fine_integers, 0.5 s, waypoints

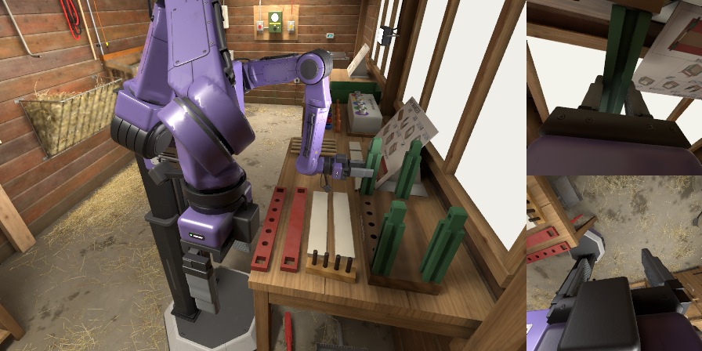R 367 -459 328, 0 0 -100, 0 -100 0, 94. L 562 225 138, 99 14 0, -14 99 0, 39. Base. Camera 505 -680 638, -30 80 -53, 94 34 -2
36664,-45940,32760,31412,13,12,9400,56189,22454,13777,-1096,15645,1103,3929,0,0,0

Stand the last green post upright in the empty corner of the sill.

36649,-45909,32769,31409,18,14,9400,56204,22443,13763,-1094,15642,1104,5927,-1,0,2
